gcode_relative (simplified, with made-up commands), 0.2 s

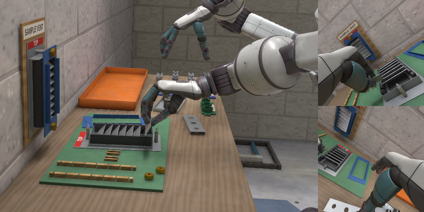R 700 -16 259, 0 0 -100, 100 0 0, 119, tips 21 -14 152, 30 130 154, 6 130 155. L 799 259 105, 51 7 -86, -86 -2 -51, 0, tips 21 -48 153, 30 -66 154, 6 -67 154. Base. Camera 757 1595 512, 1 -96 -26, -100 -3 5

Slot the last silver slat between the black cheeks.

T2 G91 G1 X-9.5 Y-43.1 Z1.0 A0.9 B-6.7 C0.9 S0.4
